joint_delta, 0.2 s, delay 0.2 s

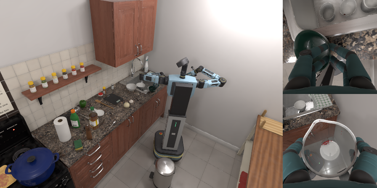R joints 88 81 -69 138 -89 64 -69, 429 -168 1167, 50 43 -75, 64 -77 -1, 112, tips 19 -67 128, 19 67 129, -19 60 133, -19 -62 132. L joints 70 66 -85 129 -114 103 21, 362 293 963, -1 35 -94, 74 -63 -24, 0, tips 19 4 130, 19 -10 130, -19 -8 130, -19 6 130. Torso joints 762. Base. Camera -1693 381 2231, 82 4 -57, 9 -99 6

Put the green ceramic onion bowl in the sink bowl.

R500500500500500501500490t499519505i501470505m501441496r502561497 L539554525439501505303500t500479487i500534477m500532477r500468477
